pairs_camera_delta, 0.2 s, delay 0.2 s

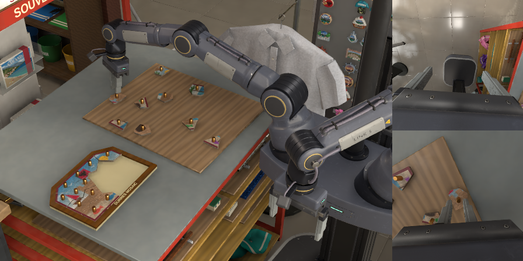R -285 -153 2118, -7 81 58, -56 -52 65, 23. L 231 214 1383, 2 77 63, -78 -38 49, 110. Base. Camera 1281, -1 -77 -63

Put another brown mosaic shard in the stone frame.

R: position x=+0 y=+2 z=+4 rotation rx=+0.2 ry=-0.3 rz=-0.3 | L: position x=+0 y=+0 z=+0 rotation rx=+0.0 ry=+0.0 rz=+0.0 | base forward=+0 left=+0 turn_left=+0.0
